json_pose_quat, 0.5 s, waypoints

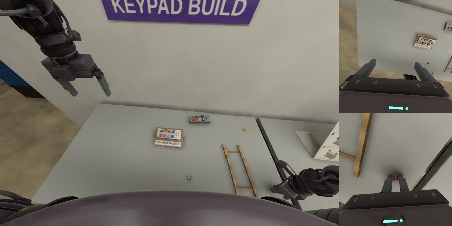R 186 -531 14, 0 0 -100, 45 -90 0, 17. L 432 274 432, 0 0 -100, 0 -100 0, 110. Base. Head 0 51. Camera 129 -2 695, 62 0 -78, 0 -100 0
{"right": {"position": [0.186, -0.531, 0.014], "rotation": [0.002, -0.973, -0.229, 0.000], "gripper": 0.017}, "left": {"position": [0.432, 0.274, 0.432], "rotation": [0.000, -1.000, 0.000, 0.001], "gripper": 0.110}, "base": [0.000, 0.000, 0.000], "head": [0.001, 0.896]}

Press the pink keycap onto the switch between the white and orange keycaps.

{"right": {"position": [0.225, -0.500, 0.064], "rotation": [0.003, -0.997, -0.083, -0.002], "gripper": 0.000}, "left": {"position": [0.431, 0.274, 0.432], "rotation": [-0.001, -1.000, 0.000, 0.001]}}
